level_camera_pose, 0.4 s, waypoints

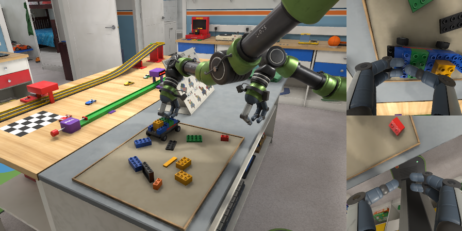R 278 415 828, 0 100 0, 77 0 64, 21, tips 0 -19 130, 12 18 131, -12 18 131. L -31 473 1007, -2 100 -1, -59 -2 -80, 1, tips 0 9 126, 12 -8 128, -12 -8 129. Base. Camera 533, -1 41 91, 100 3 0
R570604457500600500577500564021t500500500i500500500m500500500 L492618502498600499441498420001t500500500i500500500m500500500 B500500500

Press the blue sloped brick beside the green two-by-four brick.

R569604457500600500577500564021i500501501 L492617502500600500441500420000t500499501i500502501m500502501
